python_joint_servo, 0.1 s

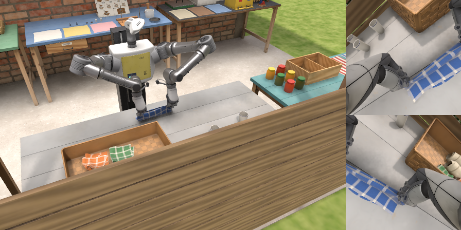R joints 111 56 -107 115 -86 60 -102, 479 -103 81, -40 0 -92, 92 0 -40, 0, tips 18 45 134, 26 54 136, 3 49 134, -11 50 131. L joints 105 57 -100 115 -88 66 -102, 478 103 80, -41 0 -91, -91 0 41, 0, tips 17 -43 135, 25 -54 136, 9 -55 137, -11 -51 131. Torso joints 566. Base. Camera 1848 -509 1188, -71 33 -62, 42 91 0
right.servo_j([1.931, 0.977, -1.864, 2.005, -1.506, 1.053, -1.783])
right.gripper.move(0.000)
right.move_thumb(0.018, 0.045, 0.134)
right.move_index(0.026, 0.054, 0.136)
right.move_middle(0.003, 0.049, 0.134)
right.move_ring(-0.011, 0.050, 0.131)
left.servo_j([1.832, 0.995, -1.737, 2.002, -1.542, 1.145, -1.785])
left.gripper.move(0.000)
left.move_thumb(0.017, -0.043, 0.135)
left.move_index(0.025, -0.054, 0.136)
left.move_middle(0.009, -0.055, 0.137)
left.move_ring(-0.011, -0.051, 0.131)
torso.move(0.566)
base.move(0.000, 0.000, 0.000)

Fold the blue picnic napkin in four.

right.servo_j([1.903, 0.959, -1.881, 1.958, -1.506, 1.027, -1.817])
right.move_thumb(0.022, 0.079, 0.116)
right.move_index(0.019, 0.032, 0.125)
right.move_middle(0.005, 0.041, 0.130)
right.move_ring(-0.011, 0.051, 0.131)
left.servo_j([1.805, 0.978, -1.747, 1.962, -1.559, 1.127, -1.807])
left.move_thumb(0.022, -0.080, 0.116)
left.move_index(0.019, -0.032, 0.125)
left.move_middle(0.005, -0.041, 0.129)
